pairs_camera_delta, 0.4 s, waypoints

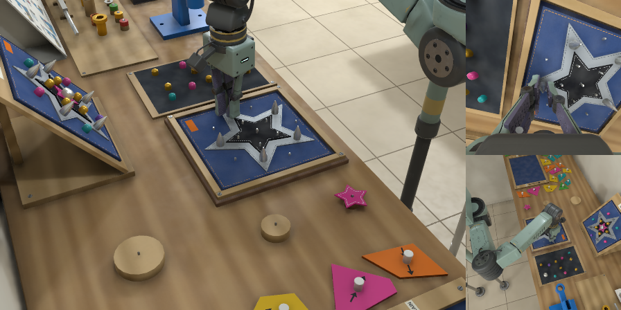R -5 -92 1102, 2 76 65, 66 48 -58, 12. Base. Camera 681, -2 -76 -65

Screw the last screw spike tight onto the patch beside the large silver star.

position x=+0 y=+1 z=+1 rotation rx=+0.9 ry=+42.4 rz=+36.3 grip=-4 | base forward=+0 left=+0 turn_left=+0.0
